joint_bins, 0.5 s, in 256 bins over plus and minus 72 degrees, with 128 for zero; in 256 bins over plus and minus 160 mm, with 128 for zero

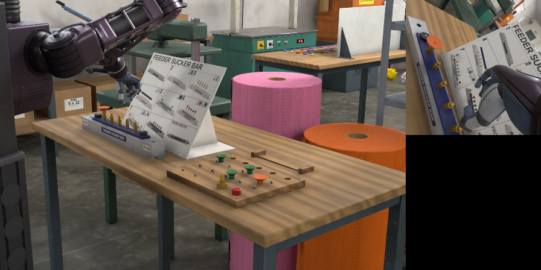R joints 116 26 -129 124 52 -64 100, 472 -58 138, 3 -13 -99, 99 15 1, 25, tips 14 13 91, 14 65 92, 5 37 62, -8 34 55, -17 33 50. Torso joints 640. Base. Camera -1039 -1154 550, 85 46 -27, 48 -88 0

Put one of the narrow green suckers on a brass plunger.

111 183 136 145 105 131 77 79 128 128 128 128 128 128 128 128 128 128 128 128 128 128 129 127 128 128 128
